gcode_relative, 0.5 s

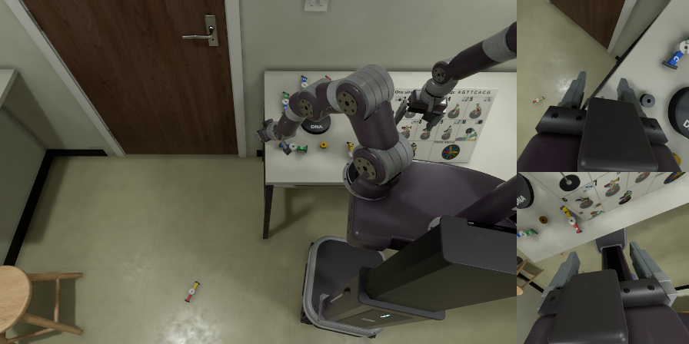R 349 29 1082, 0 0 -100, 0 -100 0, 94. L 377 522 852, 45 40 -80, 66 -75 0, 60. Base. Camera -376 397 1909, 47 9 -88, 20 -98 1

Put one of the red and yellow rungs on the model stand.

T2 G91 G1 X-36.0 Y24.9 Z15.4 A0.4 B-3.7 C25.9 S59.7
